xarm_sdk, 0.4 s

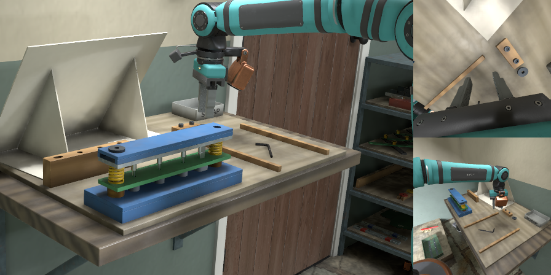R 669 270 95, 0 1 -100, 100 -8 0, 44. Base. Camera -734 896 493, 87 -39 -29, -39 -92 7
arm.set_servo_cartesian([669.1, 270.4, 94.5, -179.9, -0.5, 85.6])
arm.set_gripper_position(341)
base.move(0.0, 0.0, 0.0)

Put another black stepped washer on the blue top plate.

arm.set_servo_cartesian([764.2, 228.4, 66.4, -180.1, -0.1, 84.5])
base.move(0.0, -0.1, 0.0)
